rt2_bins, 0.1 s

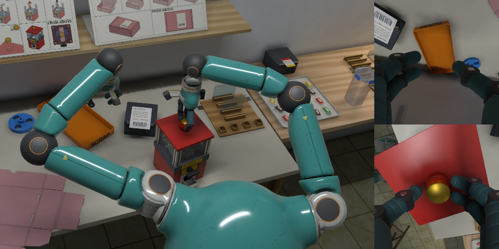R 417 156 259, 0 0 -100, 97 22 0, 36, tips 0 -27 145, 12 26 147, -12 26 147. L 431 432 295, 30 17 -94, -56 83 -3, 40, tips 0 29 145, 12 -28 146, -12 -28 146. Base. Camera -659 239 1318, 71 -6 -70, 3 -99 12

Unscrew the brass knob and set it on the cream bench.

0 128 128 128 128 128 109 185 128 128 128 128 128 128 128 128 128 128 128 128 128 128 128 173 128 128 128 128 128 128 128 128 128 128 128 128
